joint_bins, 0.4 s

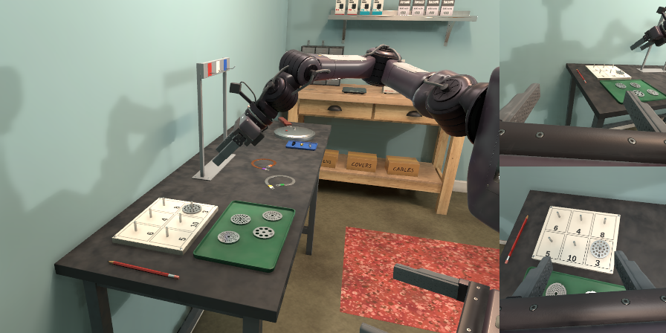R joints 41 102 -36 115 -55 -15 -55, 512 -492 195, 66 -21 -72, -31 -95 -1, 81. L joints -11 15 13 134 -62 -6 -137, 442 72 192, 58 -81 -7, -81 -59 6, 110. Torso joints 648. Camera 709 350 495, -29 -89 -36, -95 31 2

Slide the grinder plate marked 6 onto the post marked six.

140 40 146 39 63 86 103 160 128 128 128 128 128 128 128 255 128
